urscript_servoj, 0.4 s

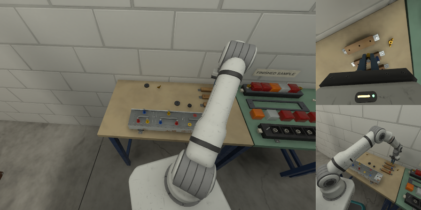R joints 42 56 69 0 55 -4, 561 -454 80, 0 0 -100, -61 -79 0, 11. Torso joints 572. Base. Head -15 52. Camera -3 129 747, 60 -16 -78, -27 -96 0
servoj([0.7355, 0.9727, 1.2108, -0.0023, 0.9621, -0.0755])
rq_move(229)
set_torso([0.572])
set_base([0.000, 0.000, 0.0000])
set_head([-0.2693, 0.9010])

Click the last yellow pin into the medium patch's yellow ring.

servoj([0.7052, 0.7382, 1.6370, -0.0026, 0.7739, -0.1252])
rq_move(255)
set_base([0.000, 0.000, -0.0005])
set_head([-0.2677, 0.9010])
